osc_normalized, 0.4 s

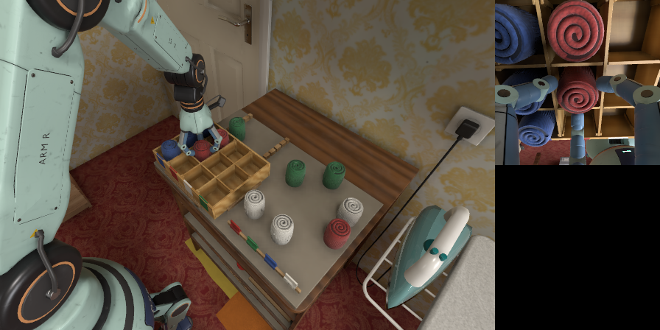R 363 265 97, 1 0 -100, -38 -93 0, 52, tips 0 -35 146, 29 17 146, -29 17 146. Base. Camera 169 -284 684, 35 54 -77, 83 -56 -1

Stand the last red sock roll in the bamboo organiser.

[0.047, -0.137, 0.214, 0.000, 0.000, 0.000, 0.15, 0.000, -0.021, 0.001, 0.021, 0.015, 0.001, -0.020, 0.014, 0.001, 0.000, 0.000, 0.000]
